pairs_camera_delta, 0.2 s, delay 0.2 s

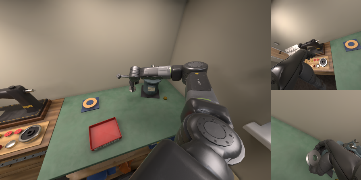R -24 -18 771, -1 76 65, -6 -65 76, 50, tips 15 12 124, 24 77 125, 6 77 126, -10 43 56, -22 42 51. L -478 43 297, -1 76 65, 69 47 -54, 96, tips 15 12 123, 21 -106 124, 4 -106 125, -13 -107 122, -28 -104 102. Base. Head -44 40. Camera 648, 1 -76 -65

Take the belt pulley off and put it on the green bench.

R: position x=-36 y=+69 z=+64 rotation rx=+0.2 ry=-5.1 rz=-4.1 grip=-15 thumb thumb_x=+0 thumb_y=+19 thumb_z=-3 index index_x=-1 index_y=-9 index_z=-1 middle middle_x=+0 middle_y=-10 middle_z=-2 ring ring_x=+0 ring_y=-1 ring_z=+0 little little_x=+0 little_y=+0 little_z=+0 | L: position x=+0 y=+0 z=+0 | base forward=+0 left=+0 turn_left=+0.0
